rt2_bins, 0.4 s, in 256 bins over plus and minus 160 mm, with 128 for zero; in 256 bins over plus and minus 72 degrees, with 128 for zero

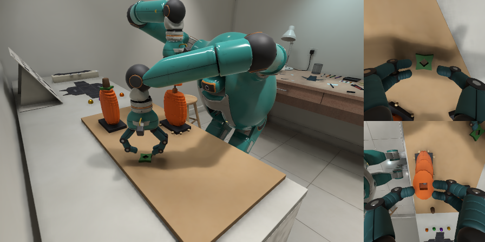R 400 38 1006, 0 0 -100, 100 0 0, 31, tips 0 -26 130, 12 23 131, -12 22 131. L 610 161 841, 0 0 -100, 80 -61 1, 45, tips 0 32 130, 12 -30 130, -12 -31 131. Base. Camera 853 632 1206, -57 -69 -44, -77 63 1

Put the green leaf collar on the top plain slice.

0 129 128 118 128 128 128 222 128 128 128 128 128 128 128 128 128 128 129 116 128 127 127 182 128 127 128 128 127 129 128 128 128 128 128 128
